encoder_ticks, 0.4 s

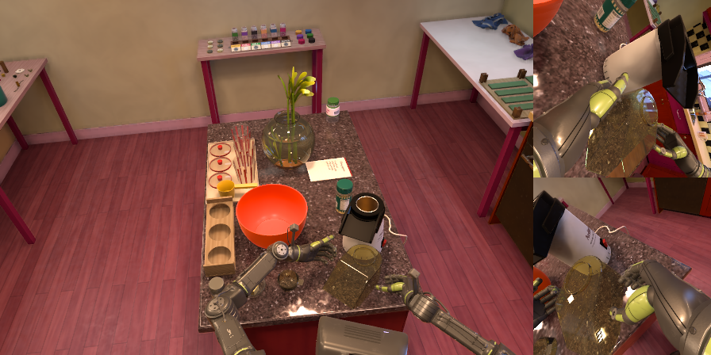R joints 60 47 -70 113 35 -53 134, 552 -76 998, 29 82 -49, 80 -49 -34, 50, tips 15 14 124, 21 79 125, 4 80 125, -12 80 122, -27 82 109. L joints 62 40 -63 72 120 -45 47, 609 98 1024, -17 -97 -17, -88 7 47, 0, tips 65 -96 79, 23 -80 105, 5 -84 111, -13 -78 106, -31 -68 92. Torso joints 450. Base. Camera -341 28 2267, 71 23 -66, 24 -97 -7
2728,2579,1254,3329,2449,1449,3570,50,15,14,124,21,79,125,4,80,125,-12,80,122,-27,82,109,2756,2506,1333,2866,3408,1541,2582,0,65,-96,79,23,-80,105,5,-84,111,-13,-78,106,-31,-68,92,450,0,0,2048

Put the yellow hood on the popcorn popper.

2740,2557,1240,3313,2441,1446,3580,50,15,14,124,21,78,125,4,80,125,-12,81,122,-27,82,109,2754,2506,1324,2891,3393,1562,2606,0,65,-96,79,23,-80,105,5,-85,111,-13,-79,106,-31,-68,92,451,0,0,2048
